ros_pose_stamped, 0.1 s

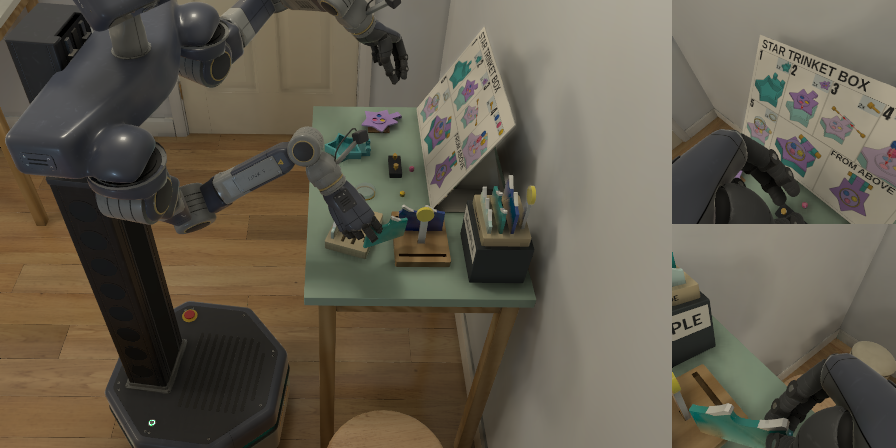R 480 -3 110, 34 27 -90, 55 -83 -4, 2, tips 15 37 125, 24 53 126, 5 54 125, -10 41 57, -22 41 52. L 498 293 302, 35 -33 -88, -40 -90 18, 13, tips 15 -33 124, 24 -60 126, 6 -61 125, -10 -40 66, -22 -39 59. Base. Camera 513 -965 1103, -8 70 -71, 99 13 1
right_pose: {position: {x: 0.4799, y: -0.0032, z: 0.1095}, orientation: {x: -0.934, y: -0.278, z: -0.207, w: 0.082}}
right_gripper: {position: 0.0015}
right_thumb: {thumb_x: 0.0148, thumb_y: 0.0371, thumb_z: 0.1245}
right_index: {index_x: 0.0244, index_y: 0.0530, index_z: 0.1258}
right_middle: {middle_x: 0.0055, middle_y: 0.0543, middle_z: 0.1247}
right_ring: {ring_x: -0.0098, ring_y: 0.0411, ring_z: 0.0572}
right_little: {little_x: -0.0216, little_y: 0.0411, little_z: 0.0520}
left_pose: {position: {x: 0.4984, y: 0.2934, z: 0.3020}, orientation: {x: 0.952, y: -0.180, z: 0.209, w: 0.134}}
left_gripper: {position: 0.0127}
left_thumb: {thumb_x: 0.0151, thumb_y: -0.0330, thumb_z: 0.1243}
left_index: {index_x: 0.0235, index_y: -0.0605, index_z: 0.1256}
left_middle: {middle_x: 0.0061, middle_y: -0.0609, middle_z: 0.1255}
left_ring: {ring_x: -0.0101, ring_y: -0.0400, ring_z: 0.0661}
left_little: {little_x: -0.0217, little_y: -0.0394, little_z: 0.0592}
base: {forward: 0.0000, left: 0.0000, turn_left: 0.000}

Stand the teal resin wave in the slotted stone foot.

right_pose: {position: {x: 0.4650, y: 0.0016, z: 0.1119}, orientation: {x: -0.912, y: -0.349, z: -0.190, w: 0.105}}
right_gripper: {position: 0.0000}
right_thumb: {thumb_x: 0.0173, thumb_y: 0.0597, thumb_z: 0.1149}
right_index: {index_x: 0.0212, index_y: 0.0414, index_z: 0.1208}
right_middle: {middle_x: 0.0051, middle_y: 0.0448, middle_z: 0.1200}
right_ring: {ring_x: -0.0106, ring_y: 0.0418, ring_z: 0.0567}
right_little: {little_x: -0.0214, little_y: 0.0417, little_z: 0.0507}
left_pose: {position: {x: 0.4983, y: 0.2932, z: 0.3021}, orientation: {x: 0.952, y: -0.180, z: 0.209, w: 0.134}}
left_gripper: {position: 0.0130}
left_thumb: {thumb_x: 0.0147, thumb_y: -0.0324, thumb_z: 0.1245}
left_index: {index_x: 0.0235, index_y: -0.0604, index_z: 0.1258}
left_middle: {middle_x: 0.0060, middle_y: -0.0605, middle_z: 0.1257}
left_ring: {ring_x: -0.0101, ring_y: -0.0402, ring_z: 0.0662}
left_little: {little_x: -0.0213, little_y: -0.0390, little_z: 0.0592}
